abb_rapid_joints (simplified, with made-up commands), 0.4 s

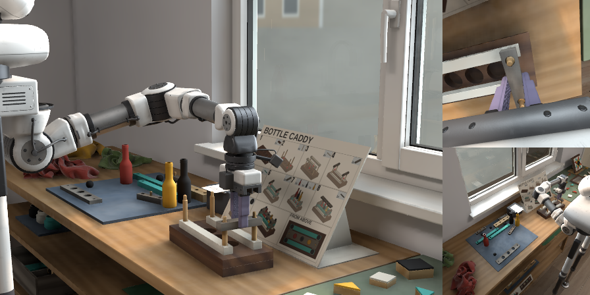R joints 3 106 92 94 74 87 -90, 577 -415 111, -1 0 -100, -11 -99 0, 22. Torso joints 586. Base. Camera -249 -1573 538, 55 82 -18, 83 -56 0
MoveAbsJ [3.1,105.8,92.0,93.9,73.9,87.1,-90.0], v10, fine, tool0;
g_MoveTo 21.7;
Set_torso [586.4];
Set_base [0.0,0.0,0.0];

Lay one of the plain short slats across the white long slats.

MoveAbsJ [3.3,103.5,94.8,95.0,76.6,84.3,-90.7], v100, fine, tool0;
g_MoveTo 0.0;
Set_base [0.0,0.2,0.0];
